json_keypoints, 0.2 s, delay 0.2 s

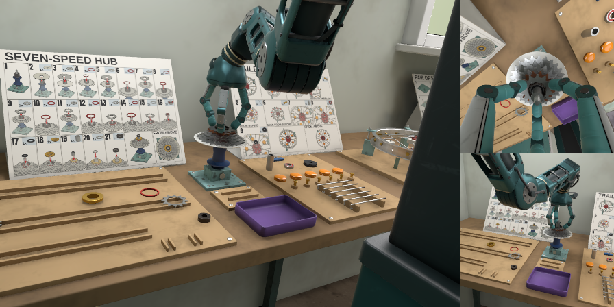R 563 -164 140, 0 -1 -100, -92 -39 0, 44, tips 0 -29 151, 27 16 152, -27 15 152. Base. Camera -198 317 367, 79 -53 -32, -52 -84 11
{"arm": {"points": [562.4, -163.5, 259.7, 592.4, -151.5, 139.7, 533.5, -176.6, 139.6], "thumb": [0.0, -29.0, 151.4], "index": [26.9, 15.6, 151.7], "middle": [-26.7, 15.4, 151.6]}, "base": [0.0, 0.0, 0.000]}

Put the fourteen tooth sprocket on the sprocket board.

{"arm": {"points": [562.7, -163.6, 263.8, 585.3, -154.6, 143.8, 540.3, -173.7, 143.9], "thumb": [0.0, -21.0, 148.4], "index": [13.9, 7.5, 146.8], "middle": [-13.7, 8.4, 146.7]}}
